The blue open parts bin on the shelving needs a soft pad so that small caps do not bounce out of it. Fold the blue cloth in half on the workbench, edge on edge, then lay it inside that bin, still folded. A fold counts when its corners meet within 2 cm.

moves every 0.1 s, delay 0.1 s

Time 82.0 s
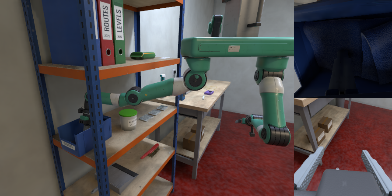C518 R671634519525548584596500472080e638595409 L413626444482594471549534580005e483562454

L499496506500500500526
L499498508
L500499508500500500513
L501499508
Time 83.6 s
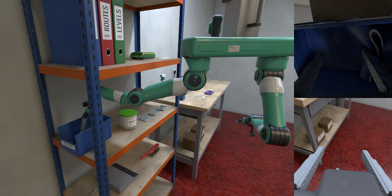C518 R671634519525548584596500471080e638595409 L417620455482594470549535580080e486567460

L504483507
L503487505
hold
hold
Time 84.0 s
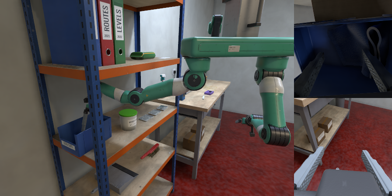C518 R671634519525548584596500472080e638595409 L418615457482594470549535580080e486566461

hold
L499501498500500500480
L499503496500500500460
L498506493
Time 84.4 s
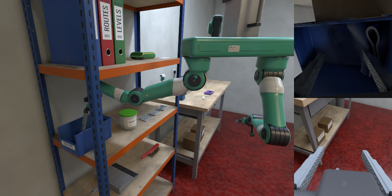C518 R671634519525548584596500472080e638595409 L418615457482594470549535580080e486566461

L498509490500500500460
L498511487500500500460
L497512485500500500460
L498511486500500500460
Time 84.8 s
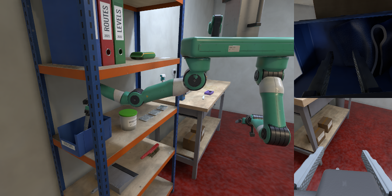C518 R671634519525548584596500472080e638595409 L417618453482594470549535580029e486568458

L498510488
hold
L499503497
hold
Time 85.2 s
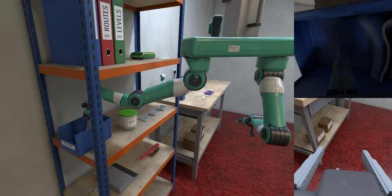C518 R671634519525548584596500472080e638595409 L417621450482594470549535580000e486569457

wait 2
L499502500
L499505501
L498509501
L498511502
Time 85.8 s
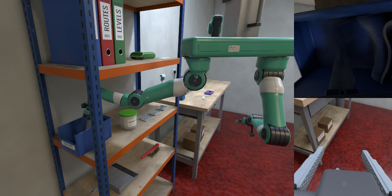C518 R671634519525548584596500472080e638595409 L416622450482594470549535580000e485568457

L498510502
L499508502
L499505501
hold
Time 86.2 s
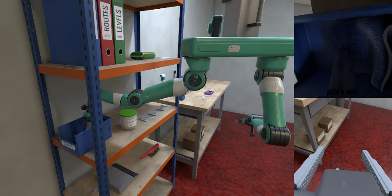C518 R671634519525548584596500472080e638595409 L416625450482594470549535580000e485567457

hold
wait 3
L500501500
L500502500
L500502500
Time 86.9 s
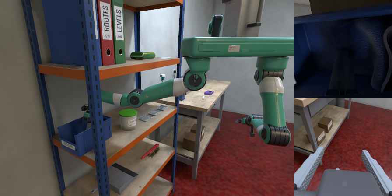C518 R671634519525548584596500472080e638595409 L416626450482594470549535580000e485567457

L499502499
L498502497500501500500
L495502493499502501500
L493501490499504502500
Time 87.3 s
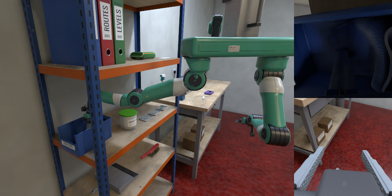C518 R671634519525548584596500472080e638595409 L415626449482594470550535579000e485567457

L491501487499505502500
L489501484498506502500
L487500482498507502500
L486500481498507503500
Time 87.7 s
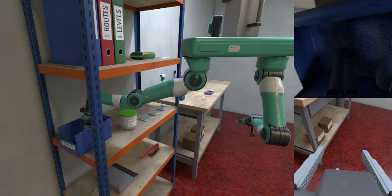C518 R671634519525548584596500472080e638595409 L412627445478593470553537576000e485567455

L487500481498507503500
L487500481498507503500
L488499483497507503500
L488499483497506503500
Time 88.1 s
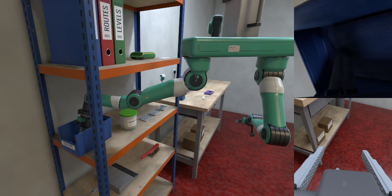C518 R671634519525548584596500472080e638595409 L407627439472591470558541570000e484567451

L489499486498505502500
L491500488498504502500
L493499491499504501500
L496500494499503501500
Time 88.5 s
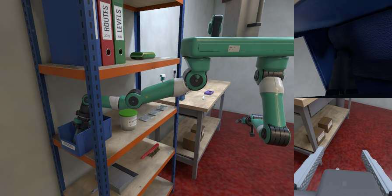C518 R671634519525548584596500472080e638595409 L404626433468590469561545565000e483565448

L498500497
hold
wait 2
L500497500
L501494500
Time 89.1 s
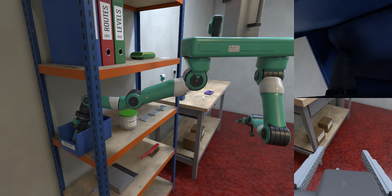C518 R671634519525548584596500472080e638595409 L403626433467589469562545564000e483566448

L504489504501498499500
L509487509502495498500
L515487517503491497500
L520491523504488496500
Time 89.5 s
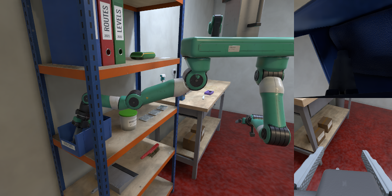C518 R671634519525548584596500472080e638595409 L405622434469590469561543567000e484567449

L524493526504487495500
L524494525504487495500
L520495520503490496500
L514497515502492497500
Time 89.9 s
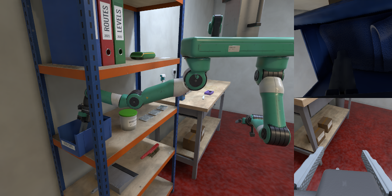C518 R671634519525548584596500471080e638595409 L412620442477593470553538576000e484567453

L508499508
L504500504501498499500
L501500501
hold
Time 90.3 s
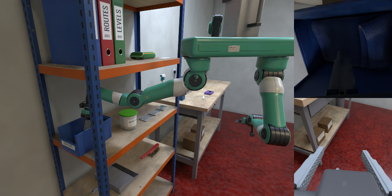C518 R671634519525548584596500472080e638595409 L415619446482594470548535580000e485568455

hold
L493497494499500503500
L485494486498501506500
L473488475496501511500
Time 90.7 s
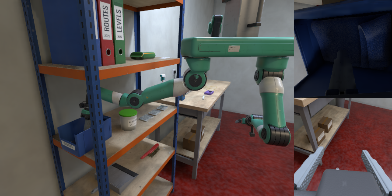C518 R671634519525548584596500472080e638595409 L414619445480593470548536580000e485567454

L463482467495502516500
L457476462493503519500
L455472462492505520500
L457469466491506521500
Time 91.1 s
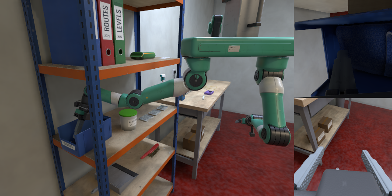C518 R671634519525548584596500472080e638595409 L402613434463586465542549576000e484566449

L459468472490507521500
L463468481490507520500
L465469490490508519500
L469470501490509519500
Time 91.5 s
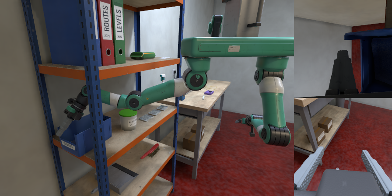C518 R671634519525548584596500472080e638595409 L388602425442571460534566567000e484567447

L472472511490510519500
L477475524491511519500
L480477534492512518500
L484480543493513518500
